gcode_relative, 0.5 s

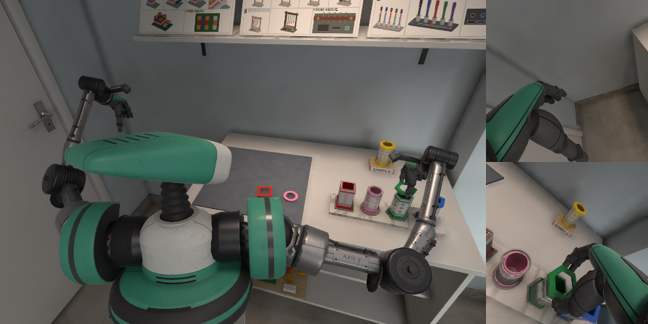R 366 -702 144, 0 -1 -100, 95 -32 0, 54, tips 15 11 125, 23 80 125, 6 80 125, -10 43 56, -22 41 51. L 669 327 286, 0 0 -100, -100 0 0, 96, tips 15 12 123, 21 -106 124, 4 -106 125, -13 -107 122, -28 -104 102. Base. Camera -325 -173 784, 81 2 -59, -1 -100 -5

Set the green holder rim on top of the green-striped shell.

T1 G91 G1 X-0.1 Y-1.3 Z-5.1 A0.1 B0.0 C0.5 S39.5
T1 M100 (thumb) -0.8 0.3 -1.0
